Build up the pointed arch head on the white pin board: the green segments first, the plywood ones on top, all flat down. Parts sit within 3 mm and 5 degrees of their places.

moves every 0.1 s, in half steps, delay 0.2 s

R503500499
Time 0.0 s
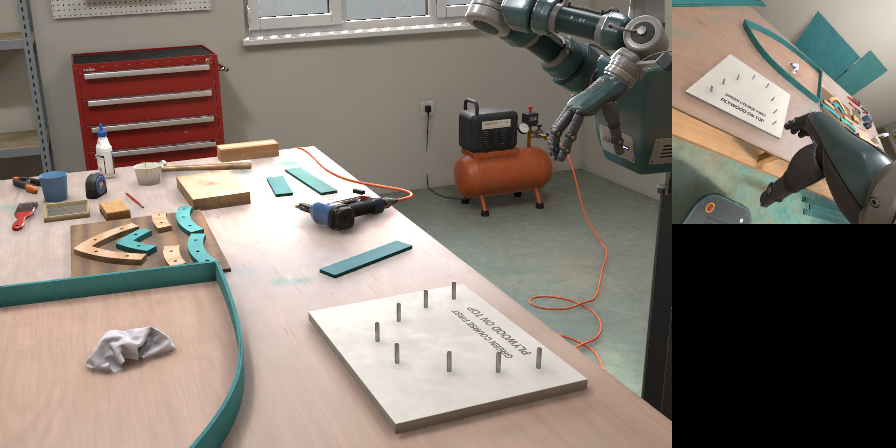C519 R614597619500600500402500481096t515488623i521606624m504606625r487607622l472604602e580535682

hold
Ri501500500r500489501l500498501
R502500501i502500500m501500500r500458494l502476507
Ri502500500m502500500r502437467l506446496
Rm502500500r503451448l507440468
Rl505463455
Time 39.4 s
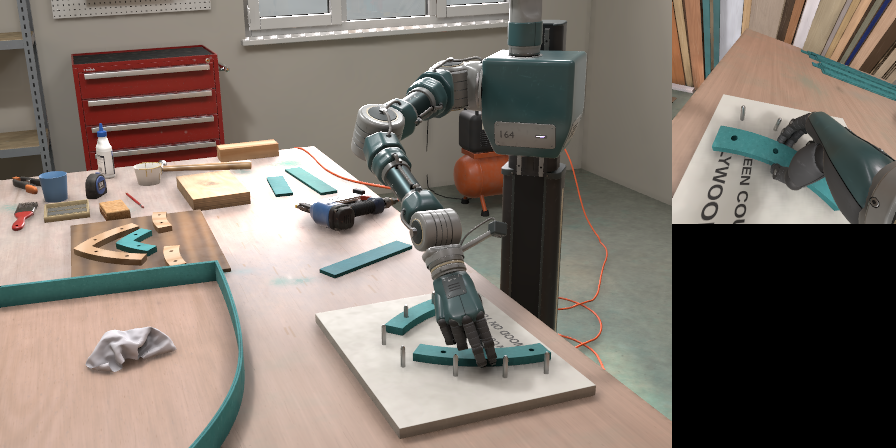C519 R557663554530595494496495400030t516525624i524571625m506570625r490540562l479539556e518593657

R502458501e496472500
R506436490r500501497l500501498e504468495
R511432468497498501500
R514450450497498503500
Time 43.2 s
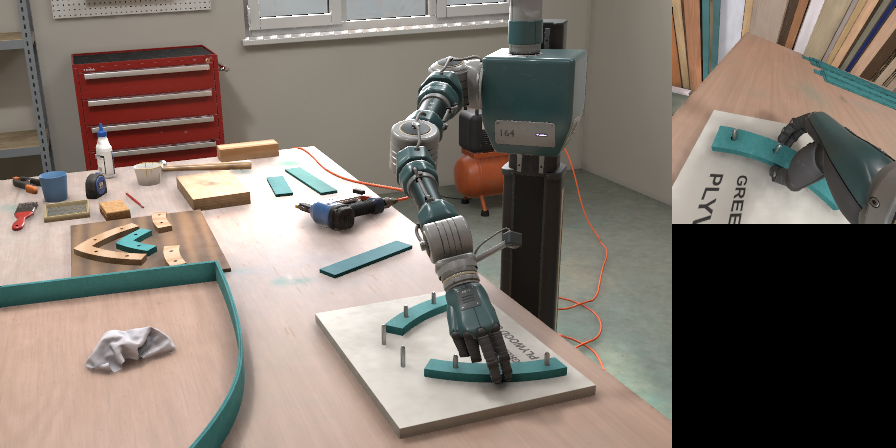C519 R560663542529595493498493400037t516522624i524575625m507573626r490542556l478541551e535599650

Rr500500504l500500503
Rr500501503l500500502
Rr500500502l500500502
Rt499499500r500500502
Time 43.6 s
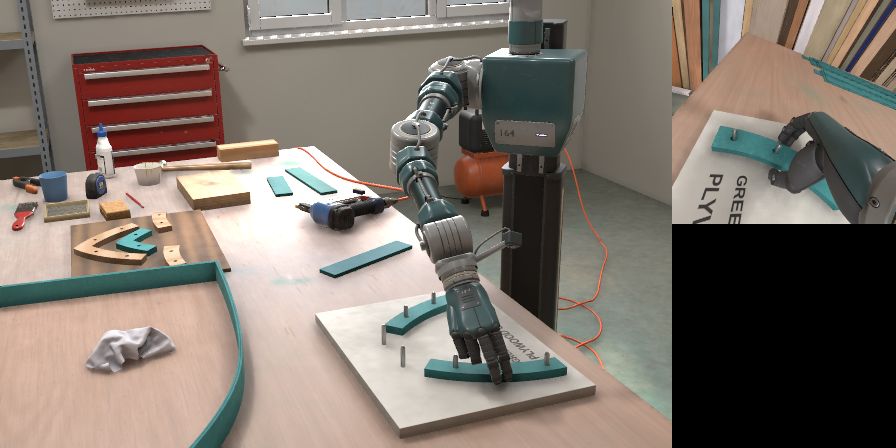C519 R560663542529595493498493400045t516517624i524577625m507577625r490540563l479540557e535599650

hold
R503484503t499492500i500506500m500506500
R503458503t499491500
R493436512500504500500t500494500
R475426529501508498500t500499500
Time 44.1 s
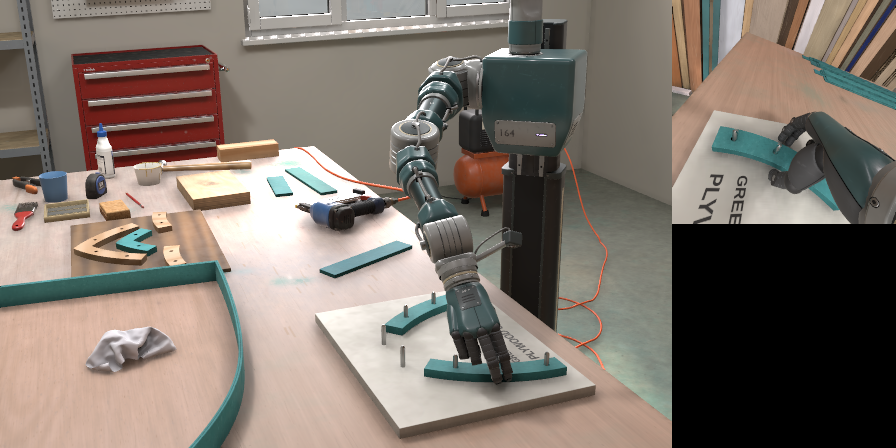C519 R561662542529595493498493400048t515515624i524578625m507578625r490541566l478540559e535599650

R456442551501514498500t501501500
R439470570500518500500
R431494580501520498500
R428500581501522496500
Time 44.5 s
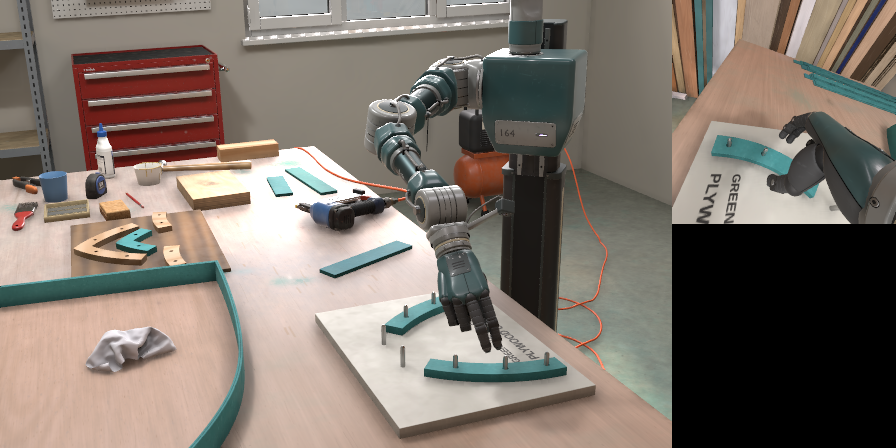C519 R557650545529595492493493400058t515510624i524582625m507583625r490541566l478540559e521588655

R428500581501522498500e431470565
R430500582503522499500
R430500582503522499500
R429500579503524499500
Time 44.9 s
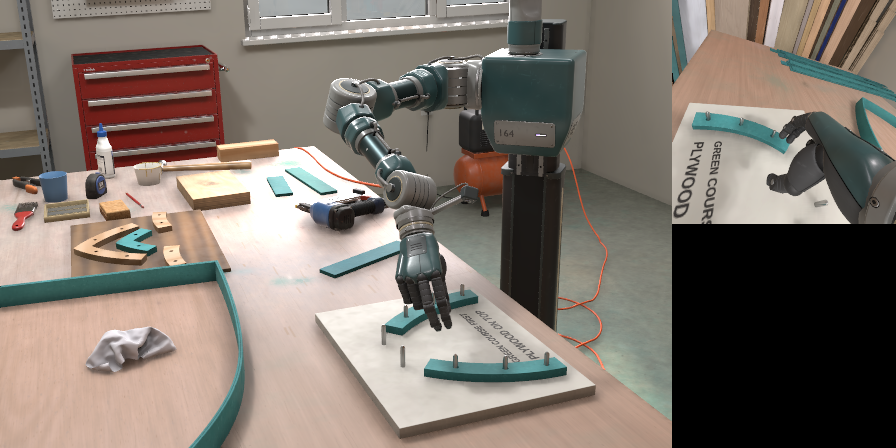C519 R538649563527595486476493403057t515510624i524582625m507583625r490541566l478540559e503580669

R427502578502524501500e453494574
R427500578500522500500e457498575
R427500578500522500500e461498579
R427500578503522499500
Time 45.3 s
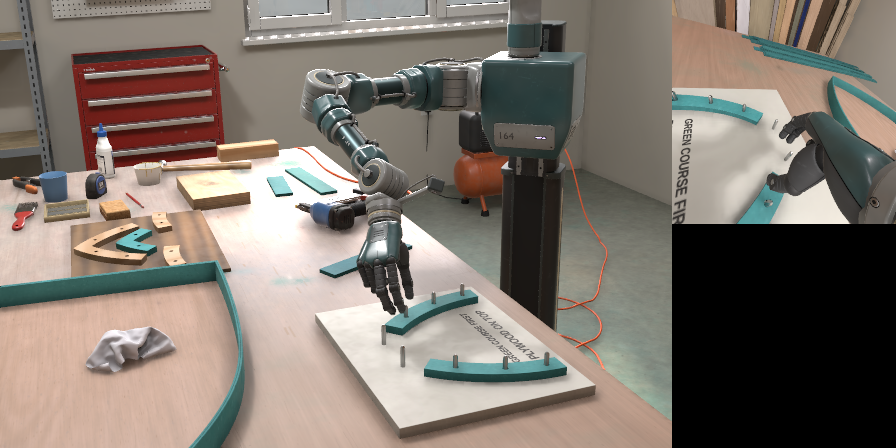C519 R522649579524595482459493409057t515510624i524582625m507583625r490541566l478540559e491578685

R429502579503522499500
R427498578500522500500
R427502578500522500500e480500582
R428500577502522501500
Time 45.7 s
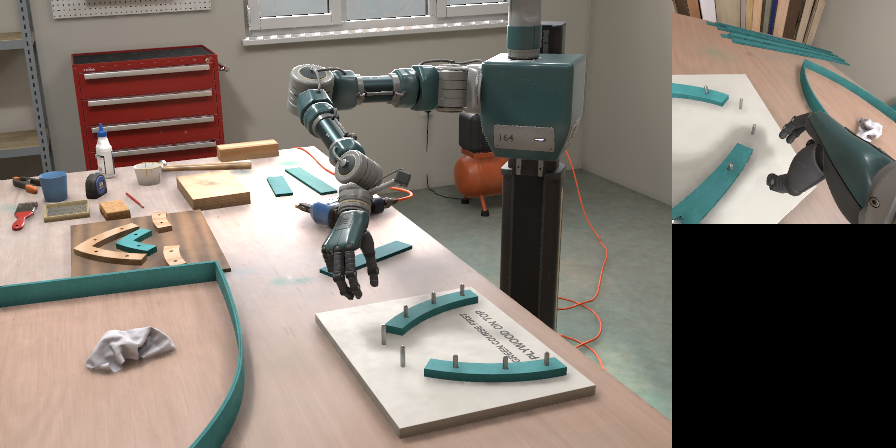C519 R508649593522595479447494416057t515510624i524582625m507583625r490541566l478540559e483578703

R428500577502524501500
R427502578500524500500
R425500578500522500500
R426500576500522500500e502502576
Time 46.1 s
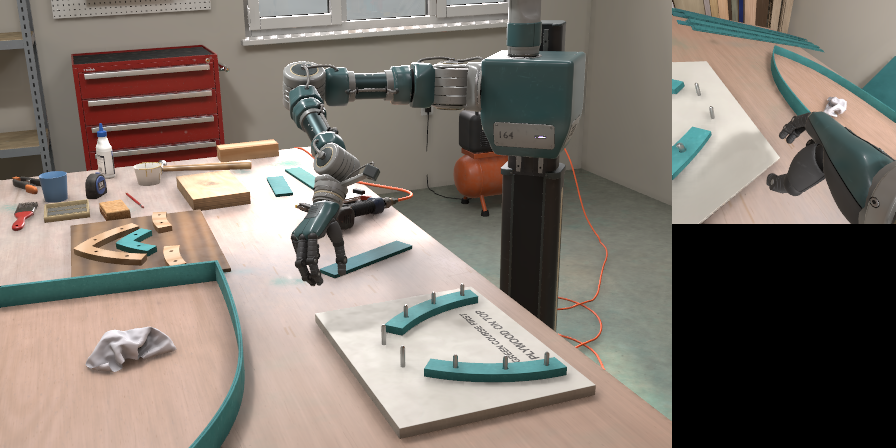C519 R489649612517595475432494427057t515510624i524582625m507583625r490541566l478540559e480579721

R428500577500522500500e505502567
R428500577502524501500
R428500577502524501500
R426498576500522500500
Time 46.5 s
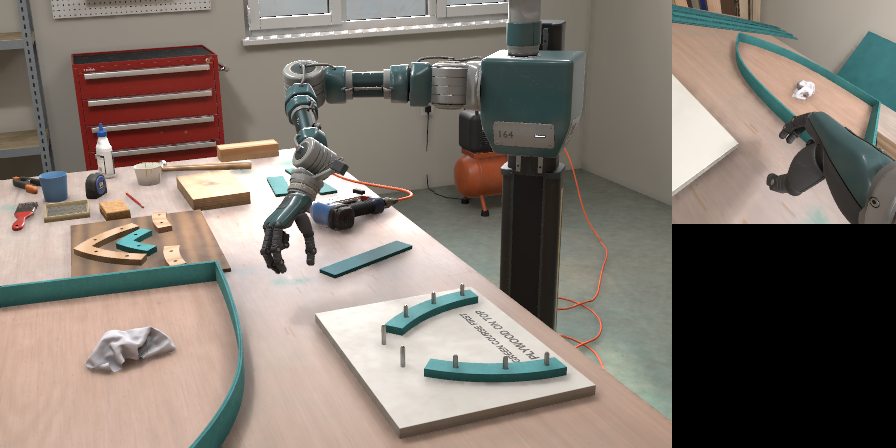C519 R472649628513595472421494440057t515510624i524582625m507583625r490541566l478540559e480580737

R425498578500522500500
R425500578500524500500
R426500576500524500500
R428500577500522500500
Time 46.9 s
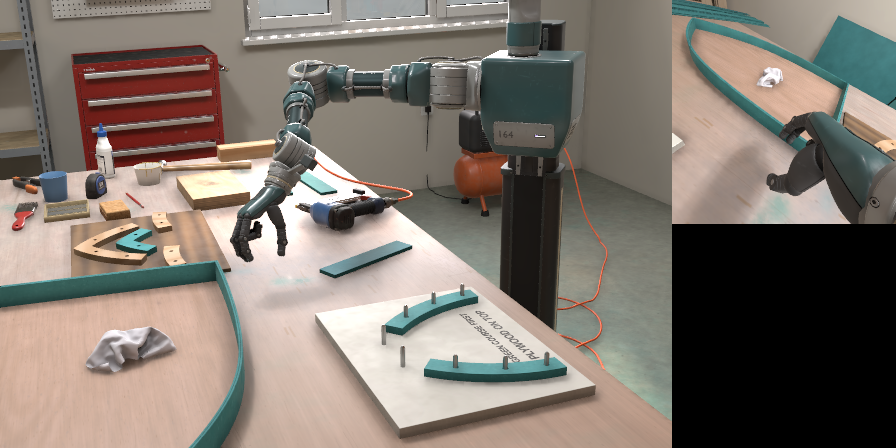C519 R456649644509595471411494454057t515510624i524582625m507583625r490541566l478540559e483582751

R428500577502522501500
R426498576502524501500
R426498576500524500500
R425500578500522500500
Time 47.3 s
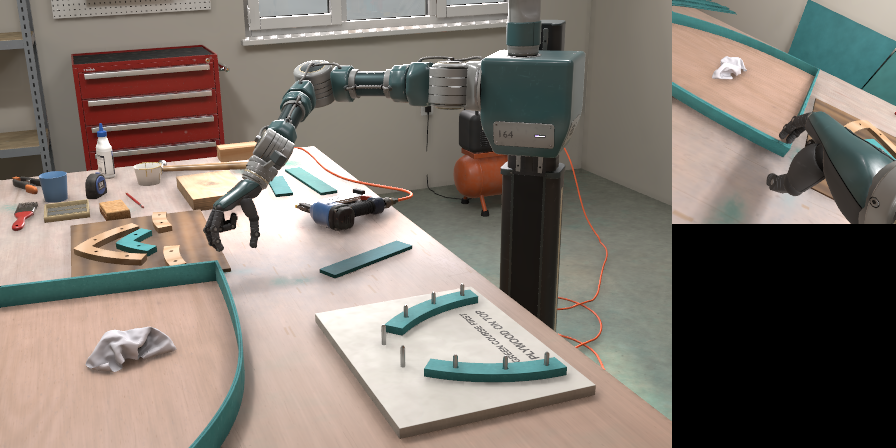C519 R439650660504595470405495469057t515510624i524582625m507583625r490541566l478540559e486583761

R425498578500522500500
R425498578502524501500
R428500577501524503500
R428500577501524503500e504506501
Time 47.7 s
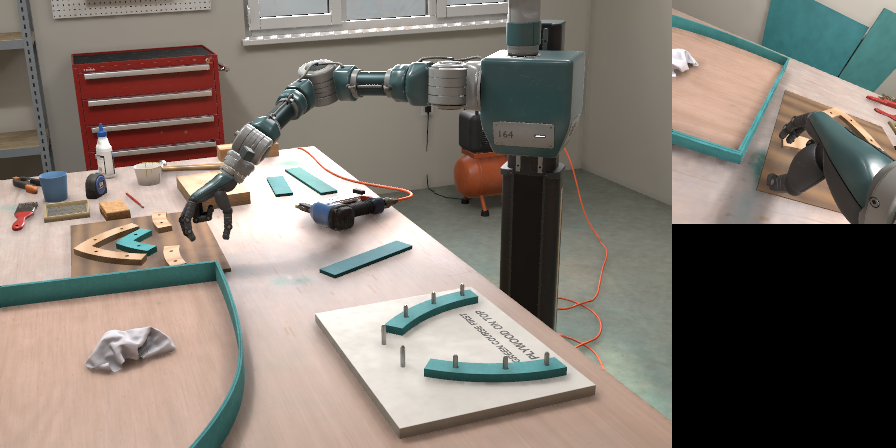C519 R422650676500595470401495486057t515510624i524582625m507583625r490541566l478540559e488584766

R425498578500524500500e500504496
R425496578500522500500e496500490
R426498576500522500500e492496482
R428498577501524503500e488500476
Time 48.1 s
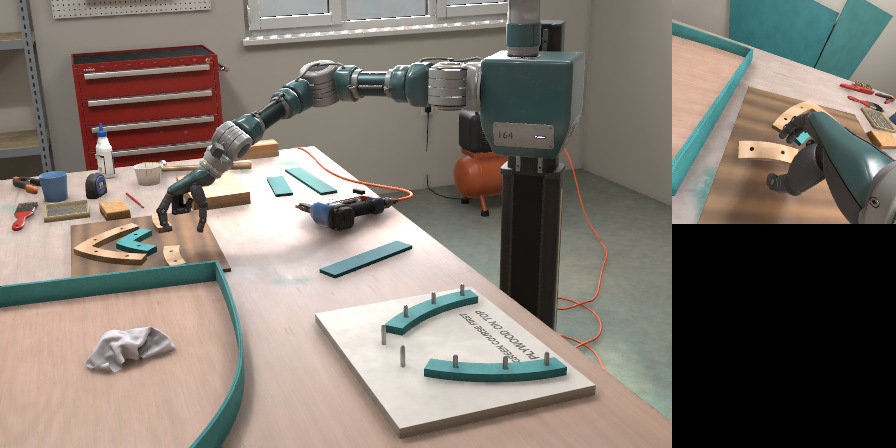C519 R408650690495595471400495501057t515510624i524582625m507583625r490541566l478540559e489584767

R425498578501524503500
R425498578502524501500
R431506576502522501500
R435520569502520501500
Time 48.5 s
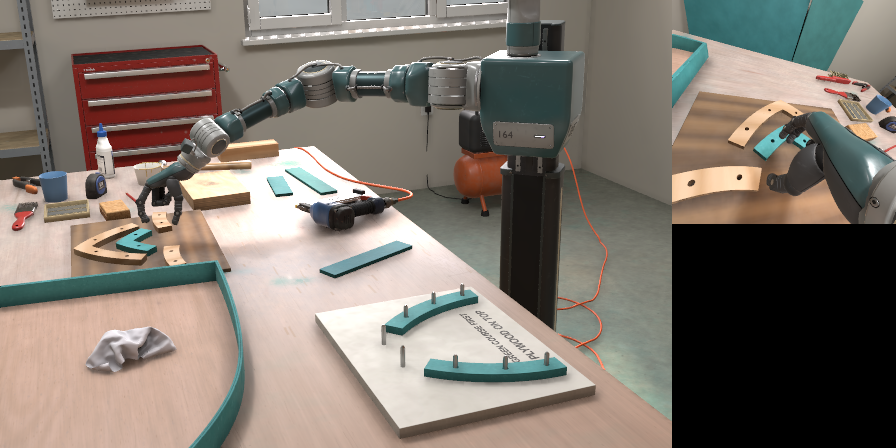C519 R391650706490595472402495518057t515510624i524582625m507583625r490541566l478540559e487584763

R450532553501516503500
R476540527e482522437
R496534509501504503500e491518458
R506516502
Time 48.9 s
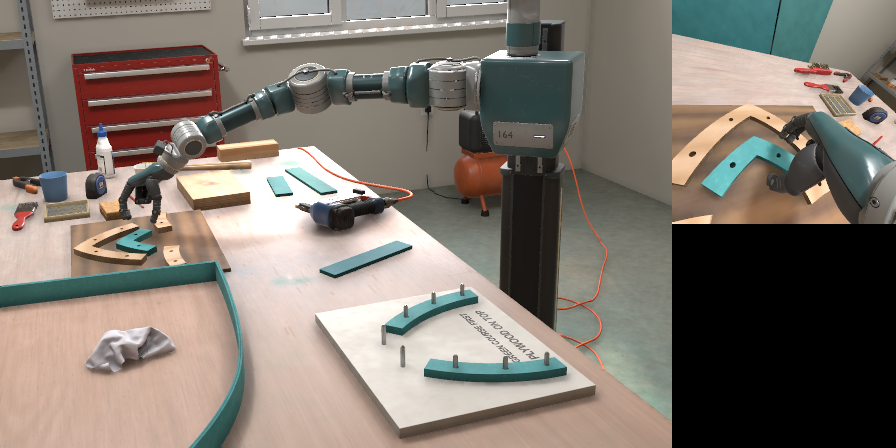C519 R375655722487596474406496533057t515510624i524582625m507583625r490541566l478540559e483585751

hold
hold
hold
hold
